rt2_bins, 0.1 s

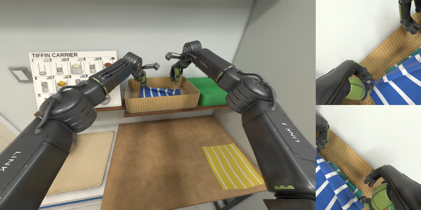R 723 -214 1196, 6 1 -100, 99 12 6, 30, tips 15 24 124, 24 70 125, 6 69 125, -10 41 66, -21 39 60. L 731 -15 1168, 17 -2 -98, -97 15 -17, 0, tips 17 -44 122, 24 -57 125, 5 -52 124, -10 -43 56, -22 -42 51. Base. Head -9 34. Camera 114 -15 1448, 81 -12 -57, -15 -99 0

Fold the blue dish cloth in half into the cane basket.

0 129 128 129 129 125 127 174 128 128 128 128 128 128 128 128 128 128 128 128 128 128 128 128 128 128 128 128 128 254 128 128 128 128 128 128 128 128 128 128 128 128 128 128 128 128 128 128 128 128
